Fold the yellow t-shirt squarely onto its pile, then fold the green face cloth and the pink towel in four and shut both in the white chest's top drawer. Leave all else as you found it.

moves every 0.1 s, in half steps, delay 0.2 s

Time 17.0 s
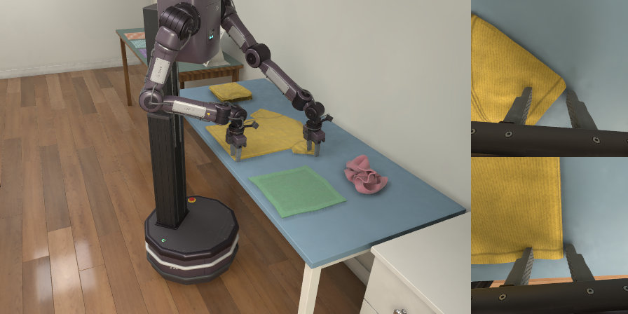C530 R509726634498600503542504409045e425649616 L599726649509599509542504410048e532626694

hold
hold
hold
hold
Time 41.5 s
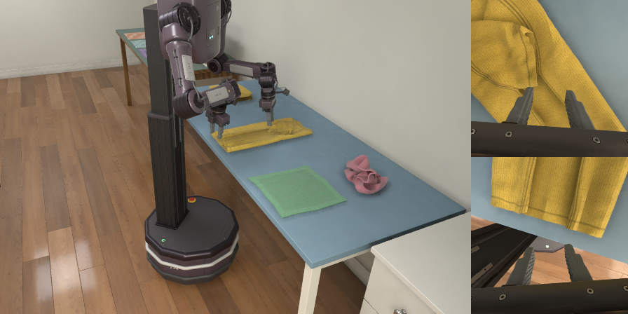C530 R486711658492599515572516432042e466638578 L548708690513599496463501407044e483652747

R488498496496490498500 L454500501504536502500e474494509
R486498496496490498500 L452500501504536502500e474494511
R488500496496488496500 L452500501502536502500e474494513
R488500496498488498500 L450502501502536502500e477492517
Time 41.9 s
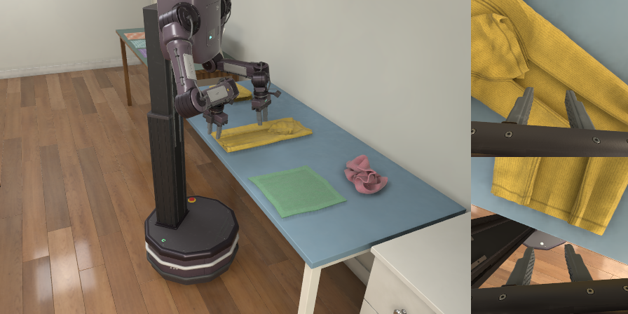C530 R483710657493599511578512438045e467637578 L538708690511599495438503421044e476650750

R486498496498490498500 L448502500504536502503e479492519
R486498496496490496500 L448500500504538502500e485490522
R486500496496488496500 L446500500504538502500e497490528
R486500496496488498500 L444500500502536502500e505488532
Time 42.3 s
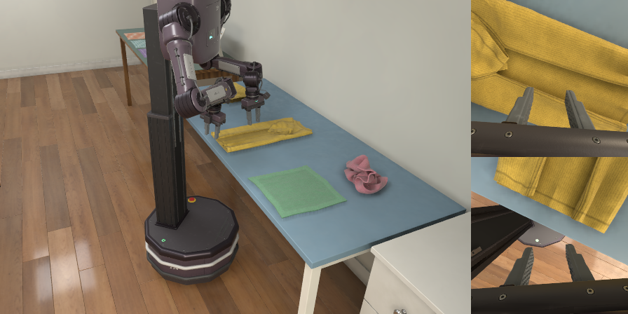C530 R481710656495599509583509445045e467637577 L527708690507600495418503442047e472648755

R488500496496490498500 L444502502502536502500e509488534
R486500498498490498500 L442502500504536502500e515488534
R484500496498488498500 L440502500504536502500e521486533
R484500496496488496500 L438502500504538502500e527486533
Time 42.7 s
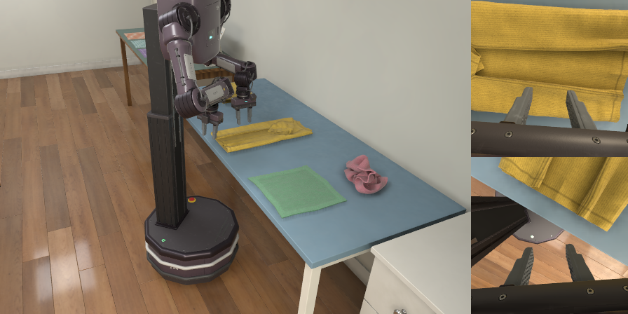C530 R478710656496600506587507451045e467637577 L516709691505600495407503464047e475645763

R486498498496488496503 L438502500504538502500e531488529
R486498498496488498500 L438502500502536502500e533488525
R486500496496490498500 L436502500502536502500e535490521
R484500496498490498500 L434502502504536502500e538492515
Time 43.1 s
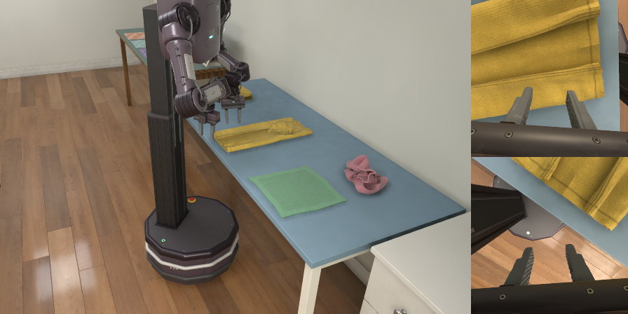C530 R475710655497600503591504459045e467638578 L503709690503600497400503492047e482642770

R482500497498488498500 L432502502504536502500
R484500498496488496500 L430504500502538502500
R484500498496490496500 L436504500502534502500
L460502503502520502500
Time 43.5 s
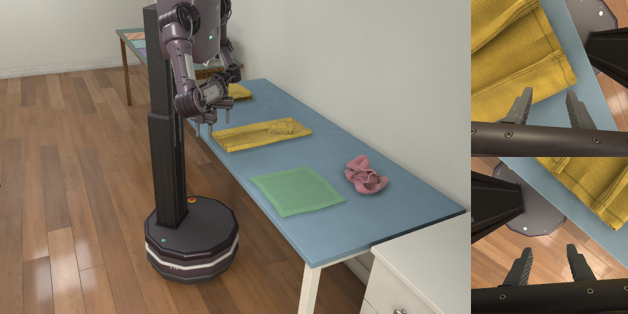C530 R472710654499600501595501467048e467638578 L488710691501600499402501521047e492640772

hold
L496500500500502502500
hold
L498500500500500500500
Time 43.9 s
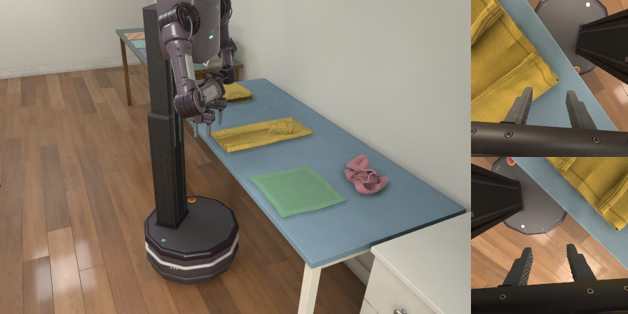C530 R471710654500600500595500469048e466638578 L483710691500600500405500530047e494640771

hold
hold
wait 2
L498500502
hold
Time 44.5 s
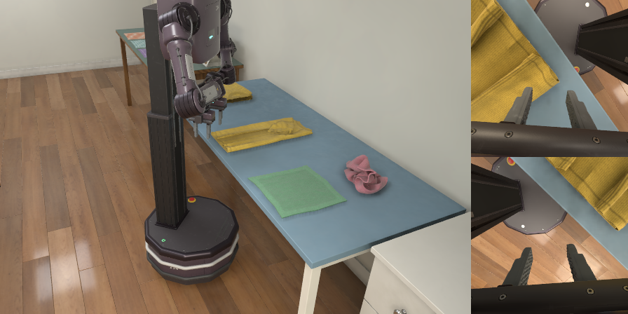C530 R471710654500600500595500469048e466638578 L483710691500600500405500530047e493640771

hold
hold
B500499503
B502498511
B504495522
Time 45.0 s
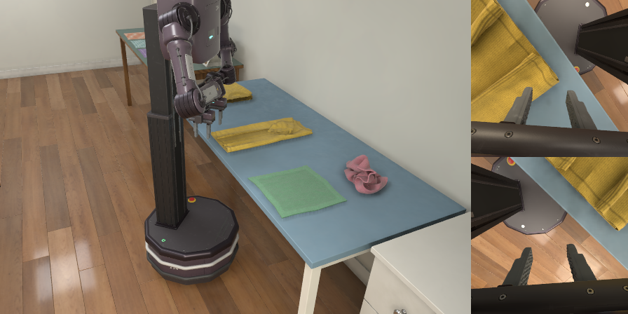C530 R471710654500600500595500470048e467638578 L483710691500600500405500530047e494640771

L498500500 B506493534
B508491545
B509489554
B511487561
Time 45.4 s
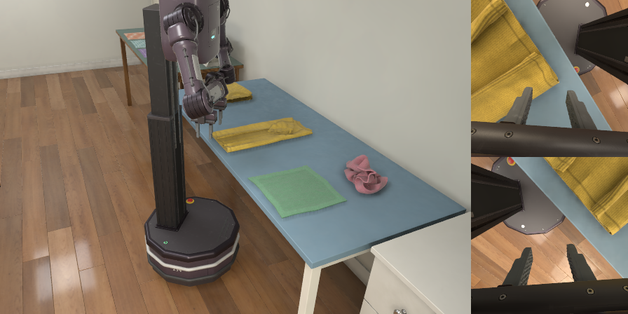C530 R475710652500600500598500479048e478638577 L483710691500600500402500520047e486640772

B512486567
B513485572
B513485575
B513485576
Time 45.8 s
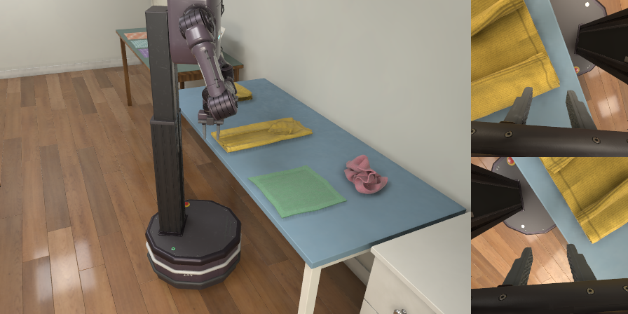C530 R485710650500600500600500502048e502638577 L484710689500600500400500497047e470640770

B513485575
B513485572
B512487567
B511488560
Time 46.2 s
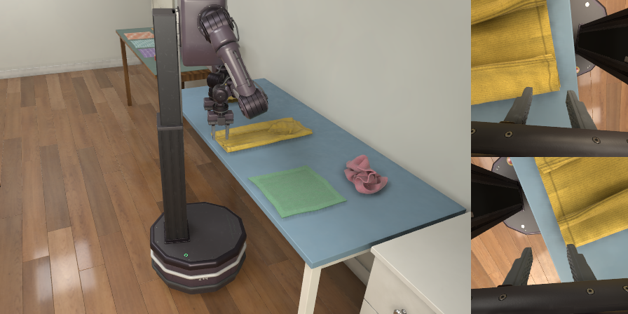C530 R494710651500600500597500523048e529638584 L485710689500600500403500477047e453640763

B509489552
B507491542
B505494532
B504496521
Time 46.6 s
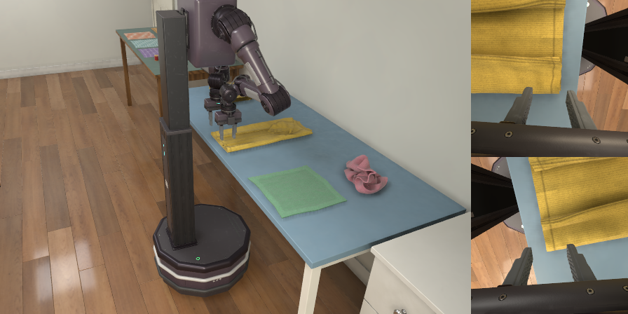C530 R501710652500600500592500538048e546638592 L486710688500600500408500461047e442640757

B502498510
hold
hold
hold
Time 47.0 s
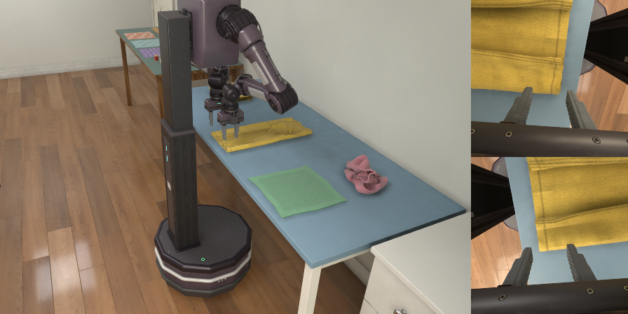C530 R503710653500600500591500542048e550638594 L486710689500600500409500458047e440640755

hold
hold
R498510498500500498500 L498510494500500498500
R496522498502498496500 L494522496502500496500
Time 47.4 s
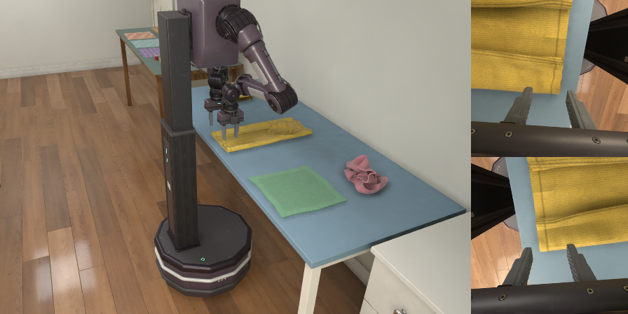C530 R503710653500600500591500542048e550638594 L486710689500600500409500458047e440640755

R496524498502498496500 L494526502502498496500
R498522498502500496500 L492524502502498496500
R494520498502498496500 L492522500502500496500
R496520498502498496500 L492520500502500496500
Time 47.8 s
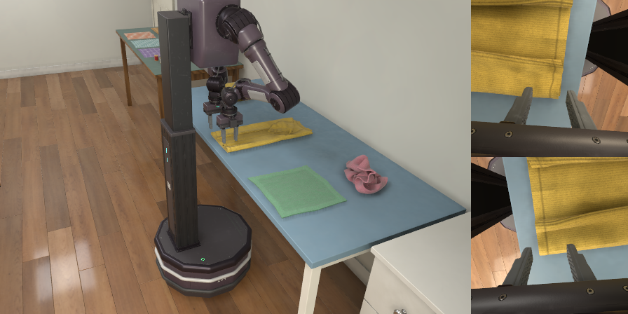C530 R502716653503600501590497542048e553636594 L485715688503600501410503457047e453638764

R496518500502498496500 L494518500502498496500
R498516500502498496500 L496518500502498496500
R498516498502500498500 L498518500
R498518498 L500516500
